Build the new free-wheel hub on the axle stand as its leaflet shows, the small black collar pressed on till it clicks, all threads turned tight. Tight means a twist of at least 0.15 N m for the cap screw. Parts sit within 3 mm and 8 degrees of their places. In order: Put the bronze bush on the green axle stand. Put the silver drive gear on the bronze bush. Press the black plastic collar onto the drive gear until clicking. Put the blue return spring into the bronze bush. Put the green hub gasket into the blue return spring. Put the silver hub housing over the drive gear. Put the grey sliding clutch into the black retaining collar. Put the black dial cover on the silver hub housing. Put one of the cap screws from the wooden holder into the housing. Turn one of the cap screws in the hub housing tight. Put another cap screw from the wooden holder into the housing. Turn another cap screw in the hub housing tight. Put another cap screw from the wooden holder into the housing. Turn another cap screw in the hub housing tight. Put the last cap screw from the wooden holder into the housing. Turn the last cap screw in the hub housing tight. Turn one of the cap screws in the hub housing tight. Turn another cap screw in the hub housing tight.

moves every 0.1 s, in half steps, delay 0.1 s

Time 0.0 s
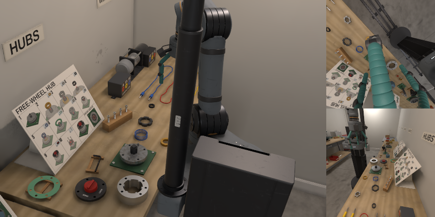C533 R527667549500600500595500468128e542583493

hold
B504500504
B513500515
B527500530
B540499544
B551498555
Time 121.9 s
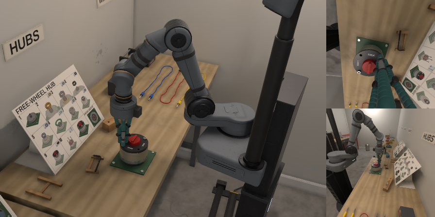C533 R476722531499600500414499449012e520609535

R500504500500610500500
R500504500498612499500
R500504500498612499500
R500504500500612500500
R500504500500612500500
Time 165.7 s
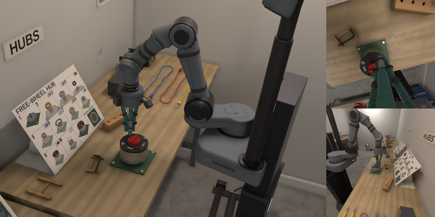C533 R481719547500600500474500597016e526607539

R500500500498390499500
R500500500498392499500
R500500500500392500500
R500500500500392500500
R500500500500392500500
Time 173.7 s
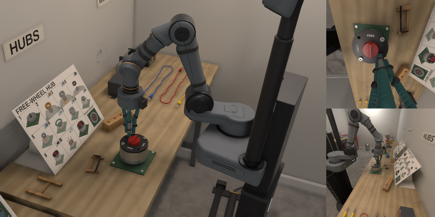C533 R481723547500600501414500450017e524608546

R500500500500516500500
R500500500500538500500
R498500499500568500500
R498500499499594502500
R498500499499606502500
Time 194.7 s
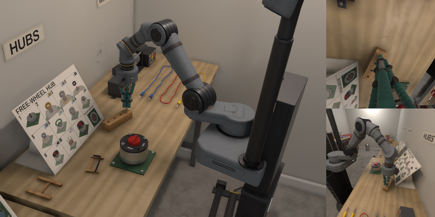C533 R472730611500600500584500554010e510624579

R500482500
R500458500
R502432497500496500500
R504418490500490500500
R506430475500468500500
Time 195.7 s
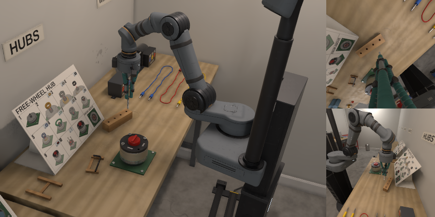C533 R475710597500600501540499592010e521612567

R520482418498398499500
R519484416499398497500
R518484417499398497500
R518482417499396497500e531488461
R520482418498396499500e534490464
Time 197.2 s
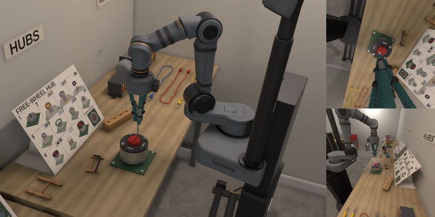C533 R491695530500600501442501419010e546604544

R506548475498468499500e483502485
R500554488e480502490
R499544497e484502495
R502522501499500502500e492500497
R502506501e500498500
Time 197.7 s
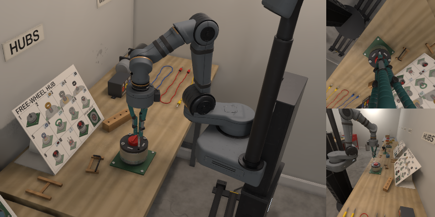C533 R492706525500600501460501409010e542604541

hold
hold
R499508502
R499514502
R500520500500498500500
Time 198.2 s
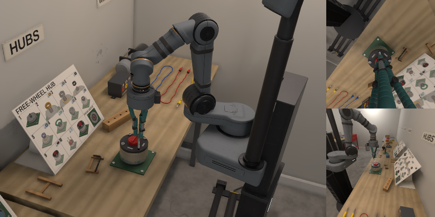C533 R492707525500600500460500408010e541604541

R500524500500494500500
R500532500500488500500
R500542500500484500500
R500544500500482500500
R500540500500482500500
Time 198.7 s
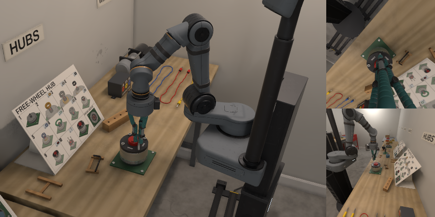C533 R492715525500600501467501406010e536605540

R500530500
R500522500499496502500
hold
R498504499500500500500
hold
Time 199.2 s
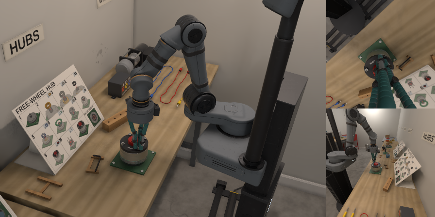C533 R492722525500600500476500403010e531606539

hold
R498504499500516500500
R498504499500538500500
R498504499500570500500
R498504499500596500500
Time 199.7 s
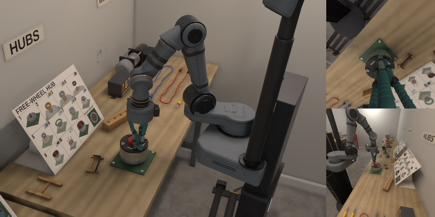C533 R492722525500600500463500407010e531606538

R498504499500608500500
R498504499500610500500
R498504499500610500500
R498504499500612500500
R498504499500612500500
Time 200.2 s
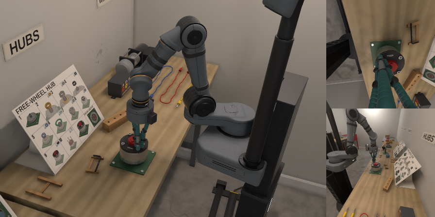C533 R492722525500600500403500476010e531606535

R498504499499612502500
R498504499499610502500
R499504497500610500500
R499502497500612500500
R499502497500612500500
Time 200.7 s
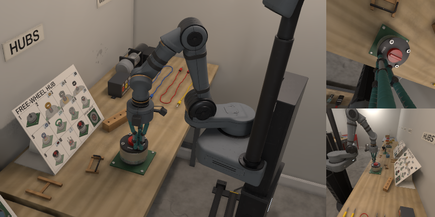C533 R492722525500600500429500570010e532605531

R498502499500612500500
R499502497499610502500
R499502497499612502500
R499502497500612500500
R499502497500612500500
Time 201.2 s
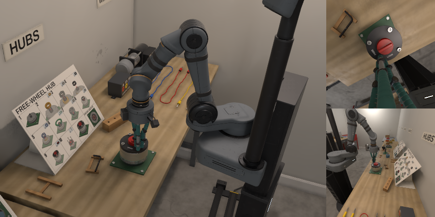C533 R492722525500600500533500595010e533606526

R499502497500610500500
R499502497499610502500
R499502497499612502500
R499502497500612500500
R499502497500612500500
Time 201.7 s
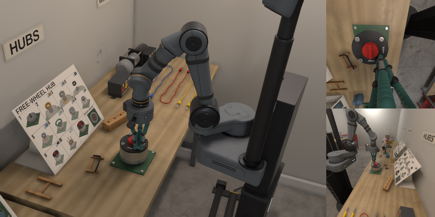C533 R492722525500600500598500522010e533606522

R499502497500612500500
R499502497500612500500
R499500497500610500500
R499500497500606500500
R499500497500582500500
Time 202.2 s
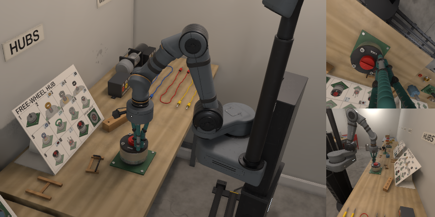C533 R492722525500600500570500429010e533607519

R499500497500554500500
R499500497500528500500
hold
hold
R499500497500500500510
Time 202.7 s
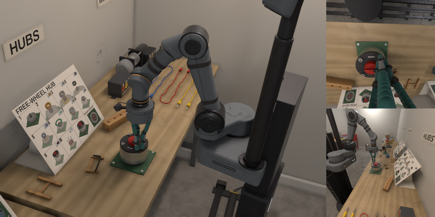C533 R492722525500600500542500409010e533607519

R499500497500500500506
hold
R500502500
R500500500500498500500
R500488500500484500500
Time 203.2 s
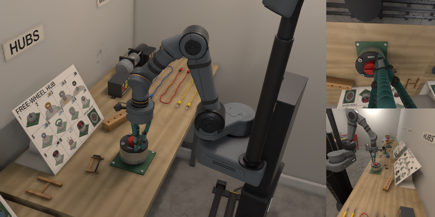C533 R492722525500600500542500409016e534607518

R500478500500464500500
R499482502500434500500
R499494502500406500500
R500500500500392500500
R500500500500390500500
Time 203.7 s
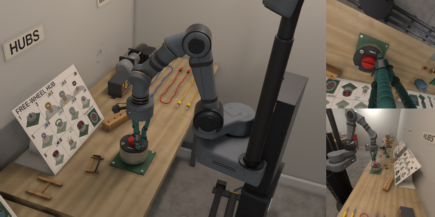C533 R492719525500600500579500438016e536606520

R500500500498390499500
R500500500498390499500
R500500500500390500500
R500500500500390500500
R500500500500390500500
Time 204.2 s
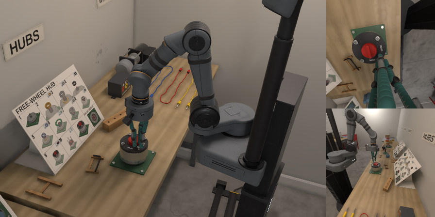C533 R492719525500600500594500535016e536605523

R500500500498392499500e498500511
R500500500499390497500
R500500500501390498500
R500500500500390500500
R500500500498390499500
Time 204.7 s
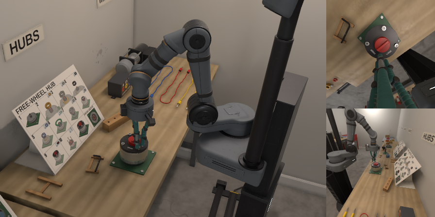C533 R492719525500600501518499598016e535605527

R500500500498390499500
R500500500500392500500
R500500500500392500500
R500500500500390500500
R500500500498390499500
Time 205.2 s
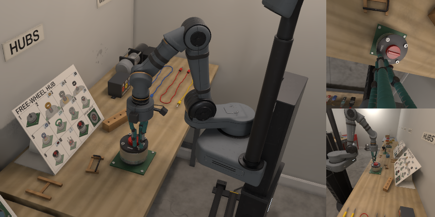C533 R492719525500600501426499567016e535605532

R500500500498390499500
R499500502500390500500
R500500500500390500500
R500500500501390498500
R500504500501394498500
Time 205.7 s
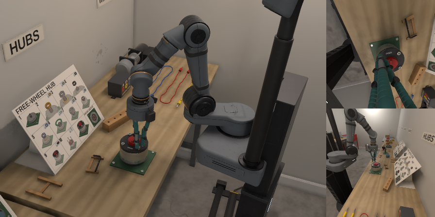C533 R492719525500600500404500472016e534605537

R500516500500418500500
R498524499497448501500
R500518500498476499500
R500508500500496500491
R500500500500516500500
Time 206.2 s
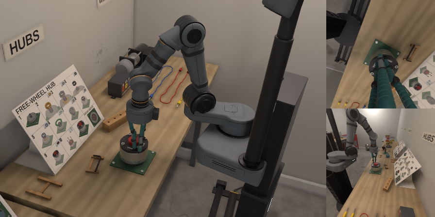C533 R492723525500600500440500420016e530606539

R500500500500536500500
R498498499500570500500e505498484
R498498499500598500500
R499498497502610501500
R498498499501612503500
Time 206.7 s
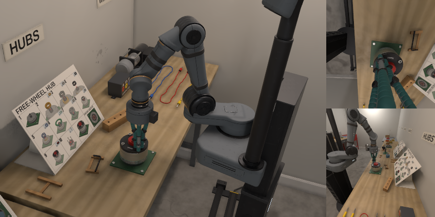C533 R492723525501600500410501457012e531606536

R498498499499612502500
R498498499499612502500
R499498497500612500500
R499498497500612500500
R499498497499612502500
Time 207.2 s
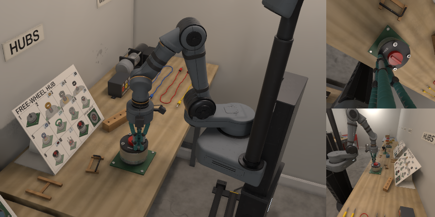C533 R492723525500600500417500556012e531606532

R499498497499612502500
R499498497499610502500
R499498497500612500500
R499498497500612500500
R499500497499612502500
